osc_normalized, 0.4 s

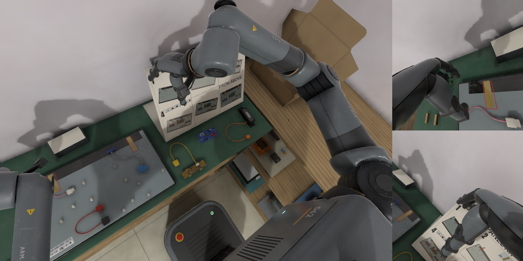R 570 1 275, 0 0 -100, 97 25 0, 96, tips 17 -13 122, 29 106 123, 6 107 125, -18 107 121. L 569 465 71, -16 0 -99, -87 -47 14, 41, tips 17 -8 118, 27 -89 125, 6 -43 75, -13 -40 66. Base. Camera 280 197 733, 27 -37 -89, -54 -82 18

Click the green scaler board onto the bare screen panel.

[0.000, 0.000, 0.000, 0.000, 0.000, 0.000, -1.00, 0.000, 0.000, 0.000, 0.000, 0.000, 0.000, 0.000, 0.000, 0.000, 0.000, 0.000, 0.000, 0.156, 0.501, -0.075, 0.002, -0.162, -0.209, 0.61, 0.001, -0.073, -0.021, -0.012, 0.097, -0.068, 0.000, 0.000, 0.000, 0.000, 0.000, 0.000, 0.000, 0.000, 0.000]
